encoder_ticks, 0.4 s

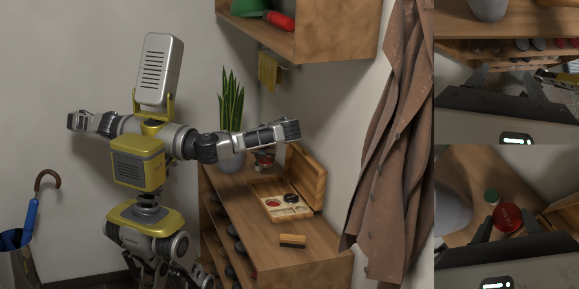R joints 102 49 -123 102 -115 41 53, 550 -221 100, 53 14 -83, 24 -97 0, 61. L joints 51 72 -73 135 65 -44 1, 359 142 95, 33 -55 -76, -88 -48 -4, 75. Torso joints 402. Base. Camera -1249 -1000 1054, 79 45 -41, 49 -87 -1
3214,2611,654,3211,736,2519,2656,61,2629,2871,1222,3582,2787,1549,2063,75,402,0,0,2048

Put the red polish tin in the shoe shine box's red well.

3214,2730,671,3423,561,2766,3039,50,2630,2871,1222,3582,2788,1549,2063,75,402,0,0,2048
